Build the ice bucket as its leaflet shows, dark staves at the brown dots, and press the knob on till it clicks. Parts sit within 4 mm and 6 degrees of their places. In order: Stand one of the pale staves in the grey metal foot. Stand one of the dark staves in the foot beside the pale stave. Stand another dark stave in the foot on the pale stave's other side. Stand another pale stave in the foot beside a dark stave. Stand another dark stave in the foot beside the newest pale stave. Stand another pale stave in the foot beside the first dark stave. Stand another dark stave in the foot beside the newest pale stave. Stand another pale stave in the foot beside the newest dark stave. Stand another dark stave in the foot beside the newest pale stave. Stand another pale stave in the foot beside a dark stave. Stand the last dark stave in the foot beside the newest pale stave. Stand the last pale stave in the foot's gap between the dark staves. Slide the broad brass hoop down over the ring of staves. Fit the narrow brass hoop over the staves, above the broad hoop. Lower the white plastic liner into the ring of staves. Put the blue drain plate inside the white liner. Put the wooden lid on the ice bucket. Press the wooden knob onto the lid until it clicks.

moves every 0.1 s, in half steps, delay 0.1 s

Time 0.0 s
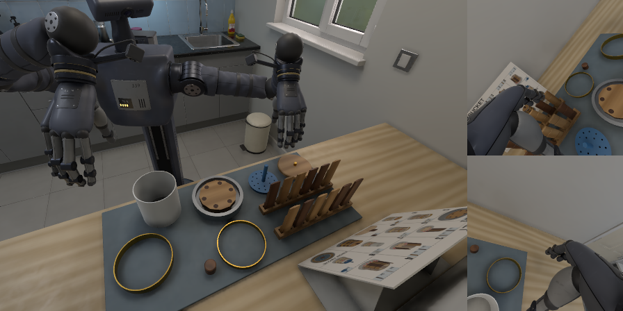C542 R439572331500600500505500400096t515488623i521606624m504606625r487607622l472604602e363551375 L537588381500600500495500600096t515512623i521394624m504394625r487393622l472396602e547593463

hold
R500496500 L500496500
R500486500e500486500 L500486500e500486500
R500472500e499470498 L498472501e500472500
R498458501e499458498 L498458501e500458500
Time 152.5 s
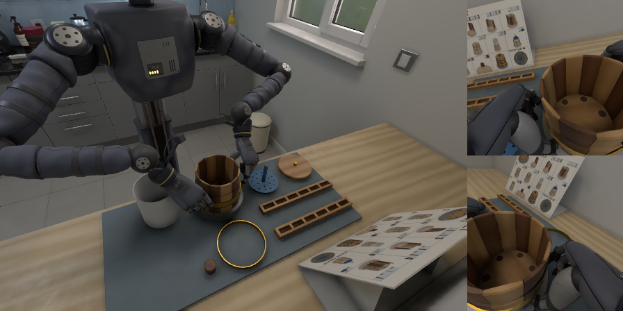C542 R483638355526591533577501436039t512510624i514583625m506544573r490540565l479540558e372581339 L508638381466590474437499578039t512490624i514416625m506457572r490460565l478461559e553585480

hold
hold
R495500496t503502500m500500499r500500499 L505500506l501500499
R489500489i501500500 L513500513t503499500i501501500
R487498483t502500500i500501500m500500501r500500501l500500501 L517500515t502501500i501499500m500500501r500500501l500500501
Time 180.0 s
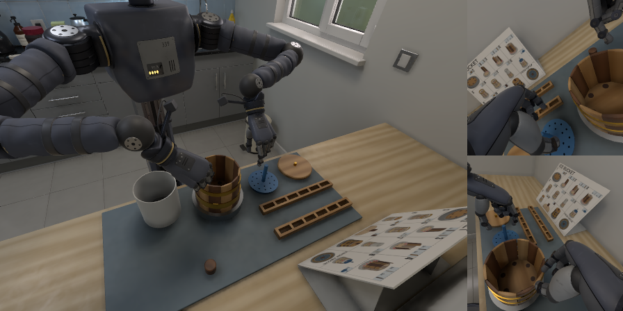C542 R482610355504592538596507472008t515531625i515564626m507543574r490540566l479539559e376560332 L525619387498600499460500591037t515489625i515417626m506457575r490460566l479461559e560565479

R435496507478430494500 L544526514
R434498506480430490500 L521514507
R435504507480430488500 L507506502
R435516507482430486500
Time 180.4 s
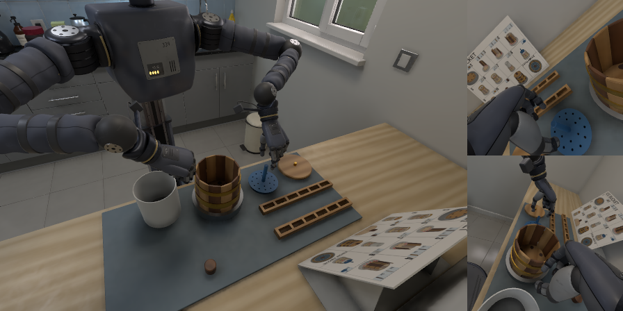C542 R468609356493598521597502523008t515531625i515564626m507543574r490540566l479539559e369559334 L536625390499600500462500592037t515489625i515417626m506457575r490460566l479461559e560565486

R438520508485434487500 L500500500
R442520507488438484500
R449522506492448486500e471500512
R456524506494462489500
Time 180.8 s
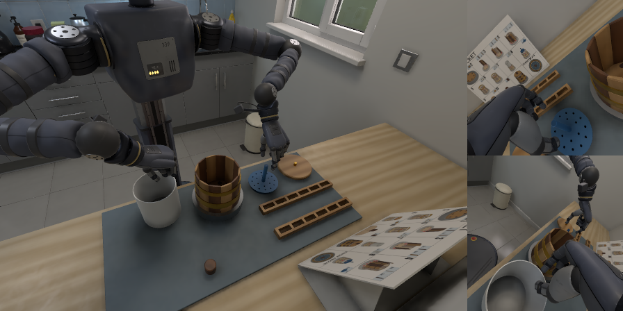C542 R454612357498600506575497566008t515531625i515564626m507543574r490540566l479539559e361561337 L536626390500600500462500592037t515489625i515417626m506457575r490460566l479461559e560565486

R470522503496478495500
R486516501499490498500
R497508500
hold
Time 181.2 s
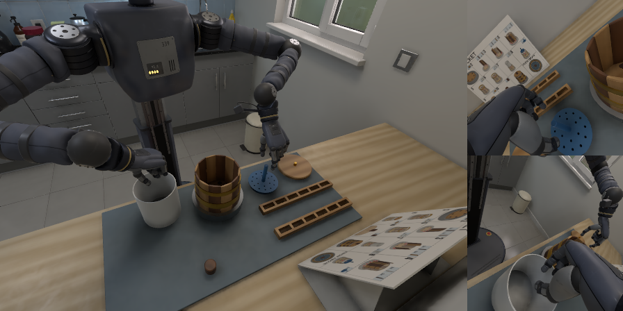C542 R448617357502600503561496579008t515531625i515564626m507543574r490540566l479539559e357561339 L536626390500600500461500592037t515489625i515417626m506457575r490460566l479461559e560565486

R500500500
hold
hold
Lt500501500i501498500m500500501
Lt500507501i503494501m499500514
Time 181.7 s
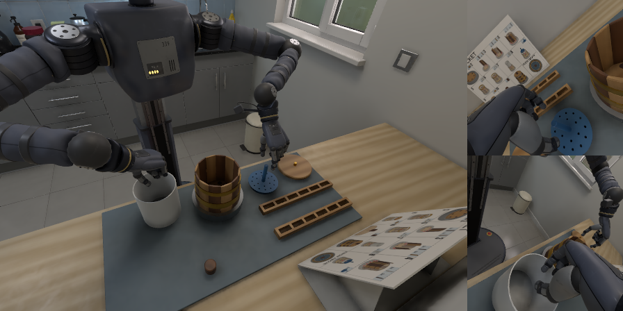C542 R448617357502600503560496580008t515531625i515564626m507543574r490540566l479539559e357561339 L536626390500600500461500592037t515489625i515417626m506457575r490460566l479461559e560565486

Lt500514500i505485500m498484536
Lt501517500i506483500m499452547
Lt500516498i506484498m501441535
Lm502453514
